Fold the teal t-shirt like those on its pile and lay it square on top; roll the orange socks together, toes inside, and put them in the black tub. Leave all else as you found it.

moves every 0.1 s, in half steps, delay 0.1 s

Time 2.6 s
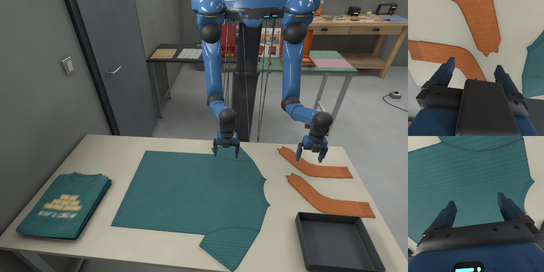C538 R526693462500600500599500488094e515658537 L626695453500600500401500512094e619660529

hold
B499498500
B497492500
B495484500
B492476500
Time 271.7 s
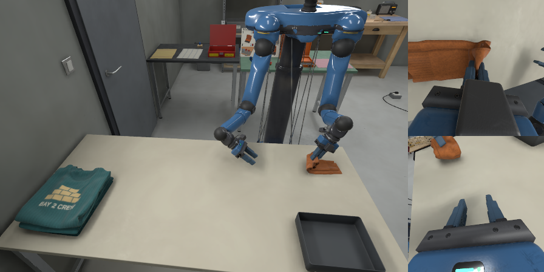C538 R567713472578553468462500408045e566683558 L642712470456589487411458517010e687686551

L484520507508504510500
L486518505506504510500
L490518504504502510500
L494516504504502510500
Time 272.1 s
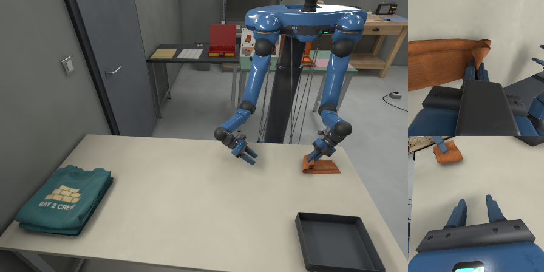C538 R567713472578553468462500408045e566683558 L639716472449586493414451516010e687686551

L496512504504502508500
L498506502
hold
hold
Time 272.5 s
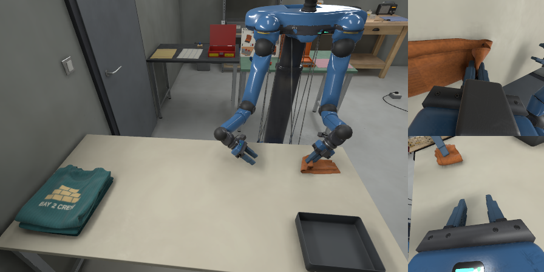C538 R567713472578553468462500408045e566683558 L638718472446584495416447516010e688686551

hold
L498496502502500500510
L496494502502500500524
L498494502500500498500
L500494502500500494538
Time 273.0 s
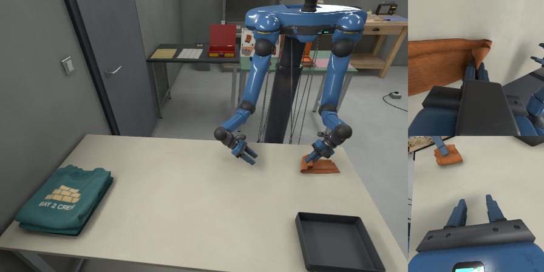C538 R567713472578553468462500408045e566683558 L637718472447584496416448515010e687686551

L502492500500500490500
L504492498497500486530
L504492500497500484500
L504492500497500484509
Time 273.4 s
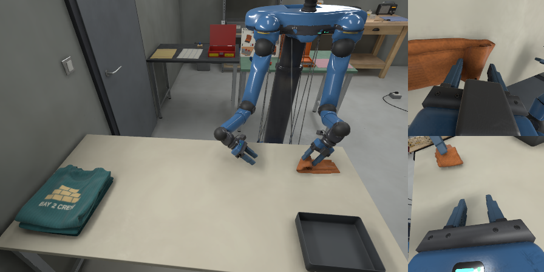C538 R567713472578553468462500408045e566683558 L638716472454589495412455516060e686685550

L504492500497500480500
L500492500495500478504
L500490502495500476500
L500488502495500474500
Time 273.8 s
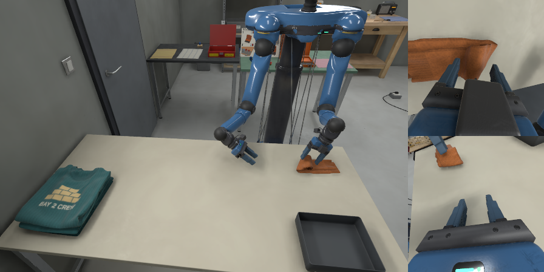C538 R567713472578553468462500408045e566683558 L638715472468594492406470517072e683685549

L500486500495502476500
L500484498493504478500
L498484498491506476500
L496486500491506472496
